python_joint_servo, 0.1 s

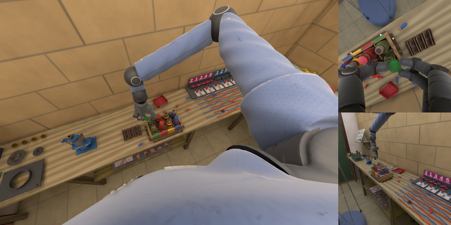R joints 89 18 -112 117 -70 -12 122, 567 24 1026, 1 2 -100, 42 91 2, 21, tips 0 -24 158, 15 20 160, -15 20 160. Torso joints 947. Base. Head -15 57. Camera 126 -22 1749, 52 -14 -84, -26 -97 0
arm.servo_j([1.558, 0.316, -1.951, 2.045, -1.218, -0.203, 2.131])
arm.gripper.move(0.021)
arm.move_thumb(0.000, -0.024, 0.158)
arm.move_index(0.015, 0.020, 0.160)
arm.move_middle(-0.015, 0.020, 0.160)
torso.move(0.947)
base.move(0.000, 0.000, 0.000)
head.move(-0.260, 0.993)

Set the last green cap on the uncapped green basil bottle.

arm.servo_j([1.576, 0.356, -1.963, 2.133, -1.221, -0.216, 2.162])
arm.gripper.move(0.007)
arm.move_thumb(0.000, -0.019, 0.156)
arm.move_index(0.015, 0.015, 0.158)
arm.move_middle(-0.015, 0.015, 0.158)
torso.move(0.937)
